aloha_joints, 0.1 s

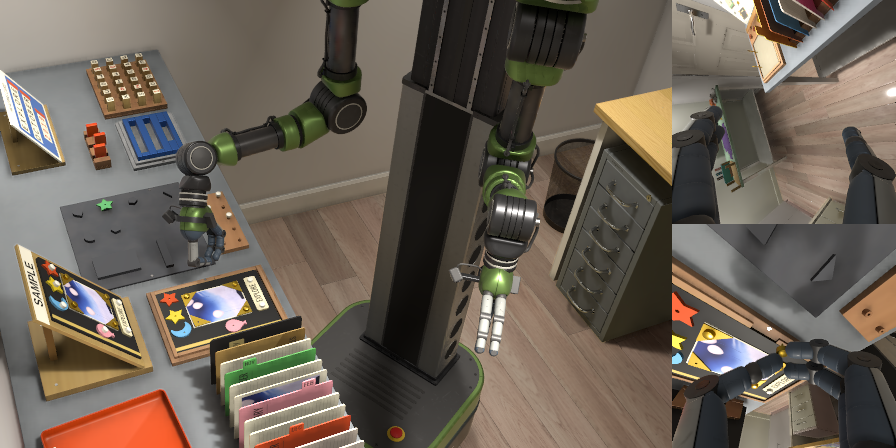R joints 23 -10 100 39 -69 140, 422 -262 43, -7 29 -95, -96 -27 -1, 1, tips 0 -10 129, 12 10 131, -12 7 130. L joints 26 -18 138 0 -110 -1, 404 374 240, 69 32 -65, -59 -28 -76, 126, tips 0 75 145, 12 -74 147, -12 -74 147. Torso joints 740. Base. Camera 1414 688 1434, -62 -40 -68, -60 80 8
[0.449, -0.321, 2.409, 0.006, -1.923, -0.012, 1.00, 0.000, 0.075, 0.145, 0.012, -0.074, 0.147, -0.012, -0.074, 0.147, 0.408, -0.171, 1.738, 0.679, -1.198, 2.441, 0.01, 0.000, -0.010, 0.129, 0.012, 0.010, 0.131, -0.012, 0.007, 0.130, 0.740, 0.000, 0.000, 0.000]

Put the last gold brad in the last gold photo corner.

[0.449, -0.321, 2.409, 0.006, -1.923, -0.012, 1.00, 0.000, 0.075, 0.145, 0.012, -0.074, 0.147, -0.012, -0.074, 0.147, 0.234, -0.045, 1.612, 0.631, -1.102, 2.571, 0.00, 0.000, -0.008, 0.128, 0.012, 0.006, 0.129, -0.012, 0.006, 0.129, 0.740, 0.000, 0.000, 0.000]
